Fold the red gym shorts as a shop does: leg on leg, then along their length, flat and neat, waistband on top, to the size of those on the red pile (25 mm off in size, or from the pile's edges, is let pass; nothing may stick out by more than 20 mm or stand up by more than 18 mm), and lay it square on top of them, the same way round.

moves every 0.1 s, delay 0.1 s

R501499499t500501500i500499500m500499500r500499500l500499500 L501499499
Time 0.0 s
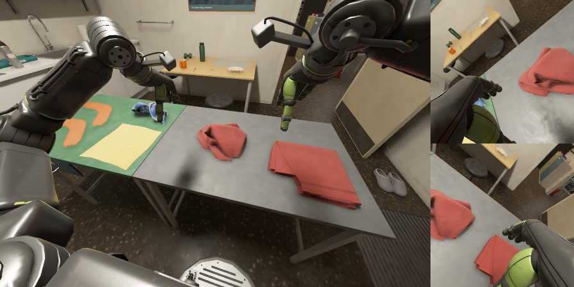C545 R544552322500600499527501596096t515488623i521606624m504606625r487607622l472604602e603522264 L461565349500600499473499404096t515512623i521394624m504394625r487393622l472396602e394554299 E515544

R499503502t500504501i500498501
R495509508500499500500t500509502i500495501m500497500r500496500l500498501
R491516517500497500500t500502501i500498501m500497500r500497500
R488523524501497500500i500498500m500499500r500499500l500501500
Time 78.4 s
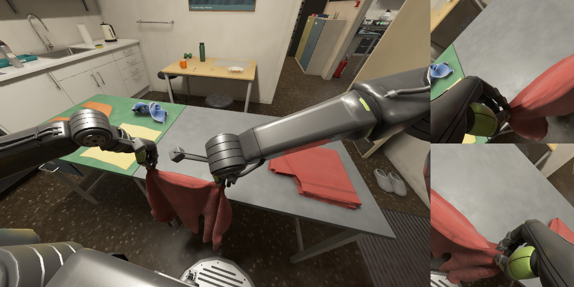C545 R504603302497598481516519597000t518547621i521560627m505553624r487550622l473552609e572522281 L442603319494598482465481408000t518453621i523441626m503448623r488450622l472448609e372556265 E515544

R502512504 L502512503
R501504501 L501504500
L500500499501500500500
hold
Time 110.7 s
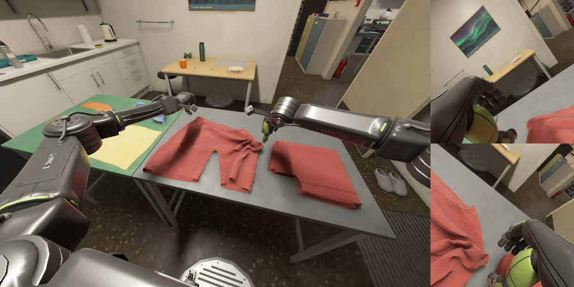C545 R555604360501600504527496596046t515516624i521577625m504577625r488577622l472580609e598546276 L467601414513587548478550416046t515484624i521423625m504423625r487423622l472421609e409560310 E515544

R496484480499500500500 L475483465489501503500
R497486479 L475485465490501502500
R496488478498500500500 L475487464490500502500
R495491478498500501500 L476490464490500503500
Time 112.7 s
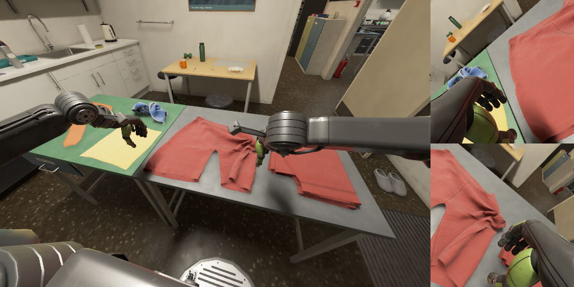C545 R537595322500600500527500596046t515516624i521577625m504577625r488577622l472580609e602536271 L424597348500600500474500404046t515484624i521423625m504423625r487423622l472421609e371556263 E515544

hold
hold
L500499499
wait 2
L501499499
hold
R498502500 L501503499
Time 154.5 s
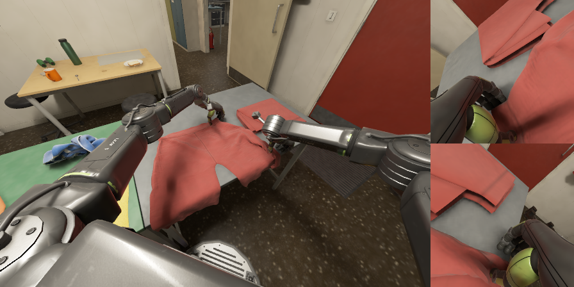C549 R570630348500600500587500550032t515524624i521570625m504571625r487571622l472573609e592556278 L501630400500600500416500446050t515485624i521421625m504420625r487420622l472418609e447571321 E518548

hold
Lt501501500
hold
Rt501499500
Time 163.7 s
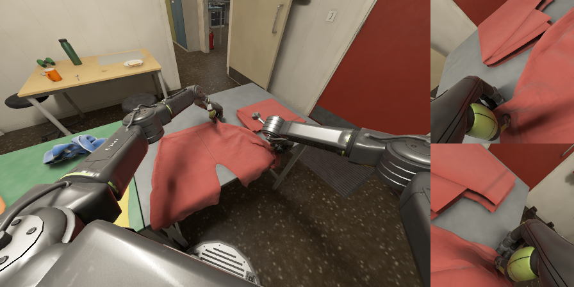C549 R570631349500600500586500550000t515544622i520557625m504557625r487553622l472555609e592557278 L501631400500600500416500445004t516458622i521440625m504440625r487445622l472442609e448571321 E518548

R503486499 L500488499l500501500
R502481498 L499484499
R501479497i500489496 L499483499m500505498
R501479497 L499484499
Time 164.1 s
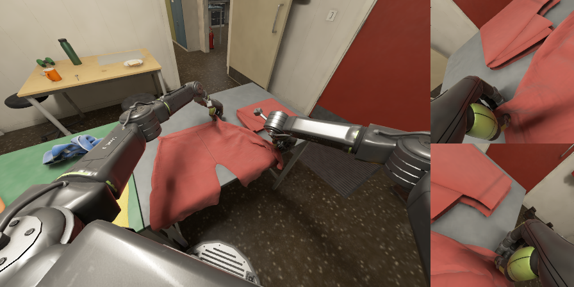C549 R571625348500600500587500550000t516544622i520557625m504557625r487553622l472555609e593554277 L501626400500600500416500446003t516458622i521440625m504440624r487445622l472443609e446569321 E518548

R500480498 L498486499
R500481497l500499500 L497487499
R499480497 L497487499
R499481497 L497487498
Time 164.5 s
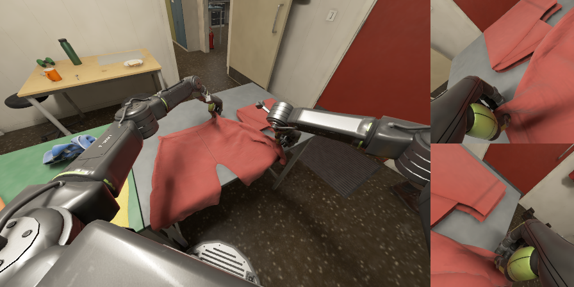C549 R570617347500600500587500550000t516544622i521557625m504556625r487553622l472554609e595549276 L500621400500600500416500446003t517458622i521440625m504440624r487445622l472443609e445567322 E518548

R499485497 L498490498
R500491497 L499494499
R500495499
L500498498
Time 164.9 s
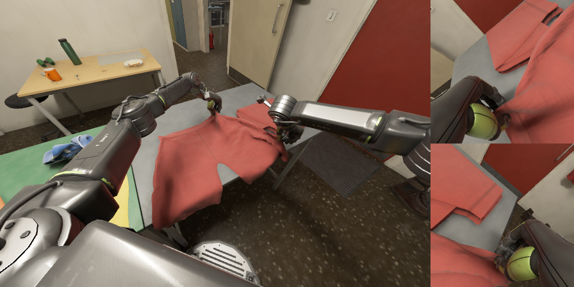C549 R570612347500600500587500550000t516544622i521557625m504556624r487553622l472554609e595546275 L499618400500600500416500446003t517458622i521440625m504440624r487445622l472443609e443565322 E518548

hold
hold
hold
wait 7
R501503499 L502502499
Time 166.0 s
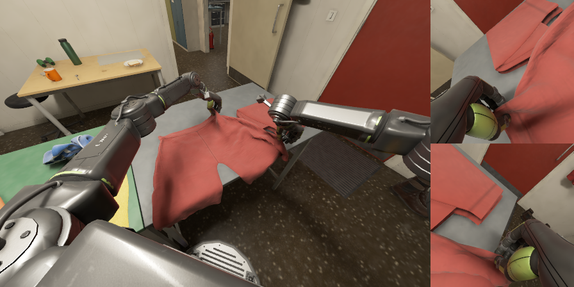C549 R570612347500600500587500550000t516544622i521557625m504556624r487553622l472554609e595546275 L499618400500600500416500446003t517458622i521440625m504440624r487445622l472443609e443565322 E518548

R502507500 L503506499
R503512501 L504510499
R504516501 L504514499
R503518501 L505516499
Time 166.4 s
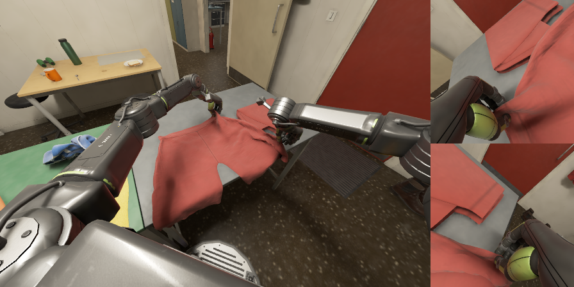C549 R570614347500600500587500550000t516544622i521557625m504555624r487553622l472554609e595548276 L500620400500600500416500446003t517458622i521440625m504440624r487445622l472443609e445566322 E518548

R503516502 L505514499
R503512501 L504510499
R502507499 L502506498
R500502499
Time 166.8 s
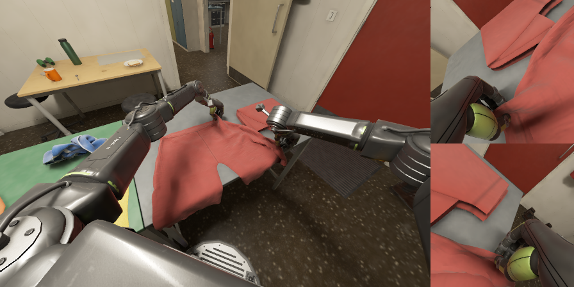C549 R572622348500600500587500550000t516544622i521557625m504555624r487553622l472554609e594552276 L502627401500600500416500446003t517458622i521440625m504440624r487445622l472443609e451569321 E518548

R500500499 L500499498
L500498498
hold
hold
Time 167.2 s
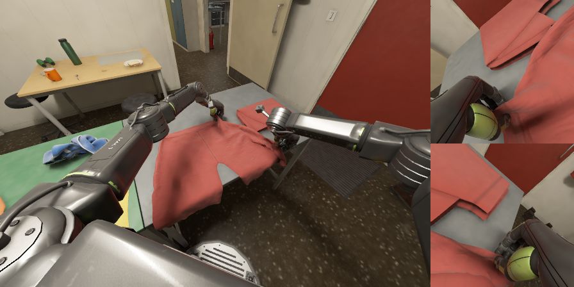C549 R572623348500600500587500550000t516544622i521557625m504555624r487553622l472554609e594552276 L502628401500600500416500446003t517458622i521440625m504440624r487445622l472443609e452570321 E518548

hold
Lt501487495i500510497m500504499r500499500l500499500
Lt500500499i500500499m500496500r500491501l499491501
Lt499518502i500487501m500485501r500481500l499484501
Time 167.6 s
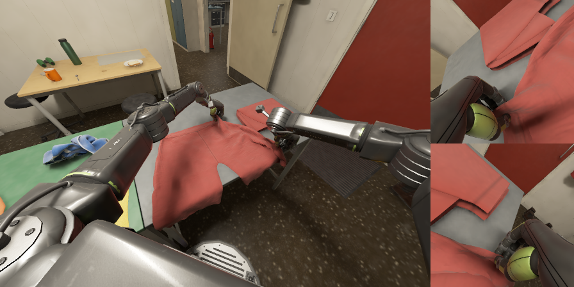C549 R572623348500600500587500550000t516544622i521557625m504555624r487553622l472554609e594552276 L502628401500600500416500446003t517458622i521440625m504440625r487444622l472443609e452570321 E518548

Lt498527502i500481500m500481500r500478500l499480500
Lt499526502i500482500m500485500r500485499l500488500
Lt499514501i500491500m500493500r500492499l502490499
hold
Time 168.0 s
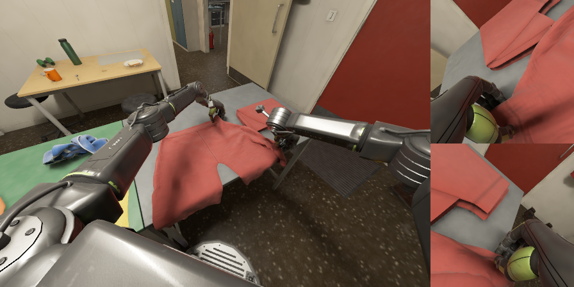C549 R572623348500600500587500550000t516544622i521557625m504555624r487553622l472554609e594552276 L502628401500600500416500446044t515481624i521423625m504423625r487423622l471423610e451570321 E518548

Lr500499500
Li500501500
hold
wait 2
L500491497
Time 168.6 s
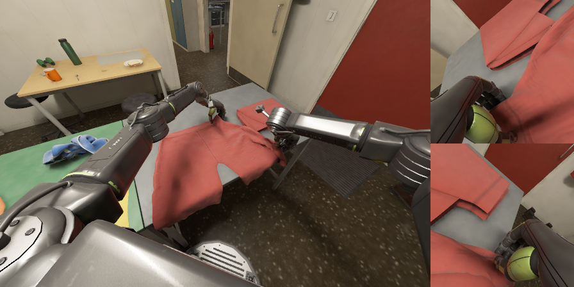C549 R572623348500600500587500550000t516544622i521557625m504555624r487553622l472554609e594552276 L502628401500600500416500446051t515486625i521421626m504421625r487420622l473418609e452570321 E518548

L499482497t500499500
L499473495
L499470491500498500500r500505500l500505500e480487502
L499478483500495500500t501493499i500504500m500502500r500506500l500506500e469488500
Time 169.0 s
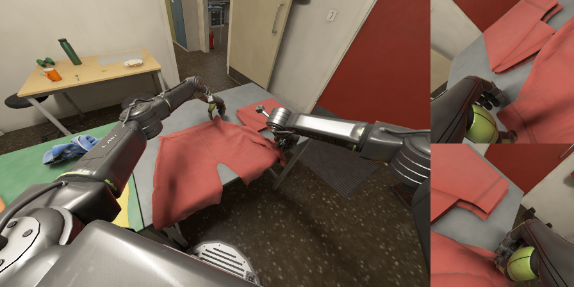C549 R572623348500600500587500550000t516544622i521557625m504555624r487553622l472554609e594552276 L502620400500600500416500445050t515486625i521421626m504421625r487420622l473418609e447567322 E518548

L500490474500492500500t500495500i500505500m500505500r500504500l500503500
L502497468500492500500t500496500i500505500r500502500l500502500
L504498464499493499500t500496500m500501500r500503500l500503500
L505498462499493499500t501489498i500506499m500502499
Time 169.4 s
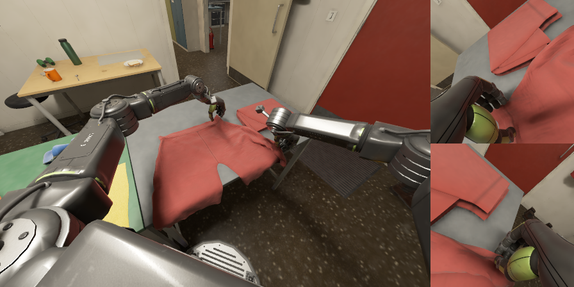C549 R572624348500600500587500550000t516544622i521557625m504555624r487553622l472554609e594553276 L502617389499600500423500436040t515481625i521426626m504425625r487425622l473423609e432563321 E518548

L506498462500493500500t500496499i500503500m500502500r500504500l500504500
L507498463500493500500t500492498i500506499m500504499
L508498464499492500500t499502501i500501501m500504501e490494497
L511501465499491499500t500500501i500501500m500500501
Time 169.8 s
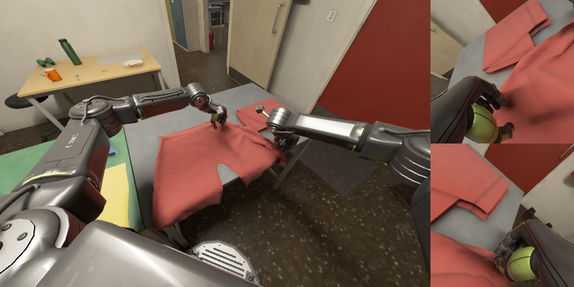C549 R572623349500600500587500550000t516544622i521557625m504555624r487553622l472554609e594553277 L504616373500600501430500428028t515472623i521431625m504428625r487430622l473428609e421562318 E518548

L512508467499490500500t501492499i500505499m500502500
L513515470499490500500t500502501i500499500m500502500
L512521475500491500500i500498501
L509521481500493500500t499506501i500497501
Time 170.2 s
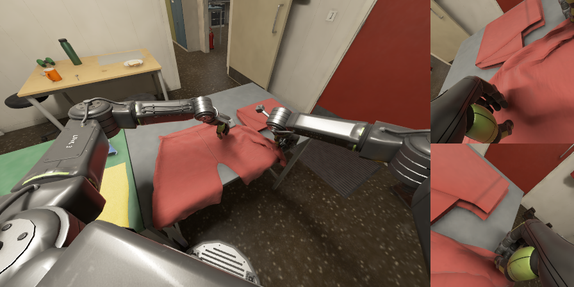C549 R572623349500600500587500550000t516544622i521557625m504555624r487553622l472554609e594552277 L509621360500600500442500419025t516471624i521433625m504430625r487430622l473428609e421562318 E518548

L506515488499495500500
L503508494
hold
hold
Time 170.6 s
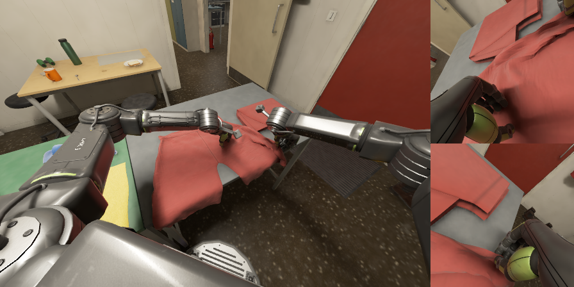C549 R572623349500600500587500550000t516544622i521557625m504555624r487553622l472554609e594552277 L511627356500600500447500415030t515475625i521431626m504431625r487430622l473428609e423567318 E518548

hold
hold
hold
L500499500
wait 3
L500501499
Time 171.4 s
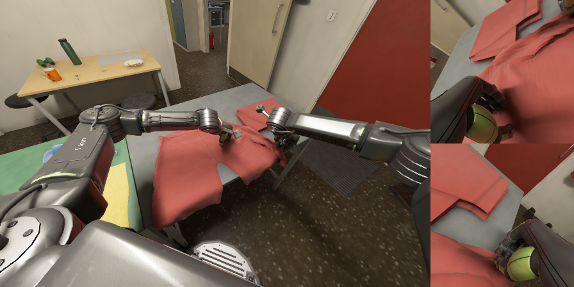C549 R572623349500600500587500550000t516544622i521557625m504555624r487553622l472554609e594552277 L511627356500600500447500415030t515475625i521431626m504431625r487430622l473428609e423567318 E518548

L500502499
L500503499
L501504499
L501504499
